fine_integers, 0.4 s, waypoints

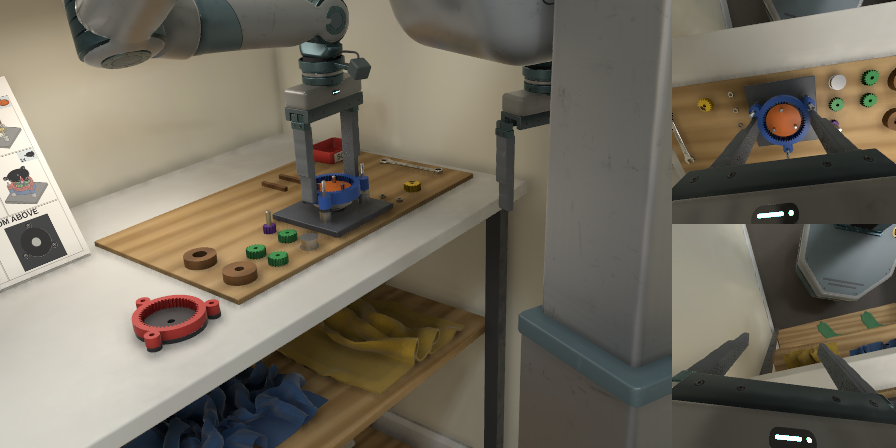R 415 -317 31, 0 0 -100, 0 100 0, 128. L 576 -26 63, 0 0 -100, -38 92 0, 91. Base. Camera -481 466 486, 83 -39 -39, -45 -89 -7
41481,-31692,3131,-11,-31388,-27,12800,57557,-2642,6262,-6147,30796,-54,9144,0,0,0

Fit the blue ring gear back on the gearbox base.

41463,-31663,3150,-10,-31399,-10,12800,57489,-2580,5661,-6200,30805,-27,8671,-2,-5,3
